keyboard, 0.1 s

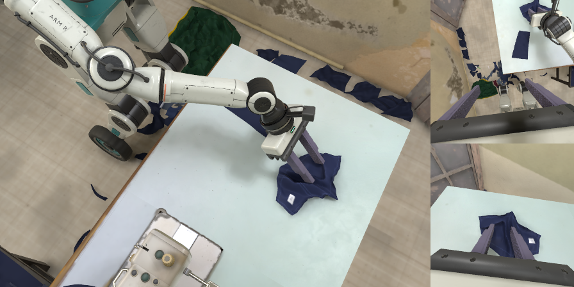R 239 885 320, 56 75 -35, -53 0 -85, 46. L 84 566 701, 0 100 0, -52 0 -86, 128. Camera 1677, 0 92 40, 100 0 0

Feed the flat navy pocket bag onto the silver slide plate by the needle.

R> a9 r14 w10 x10
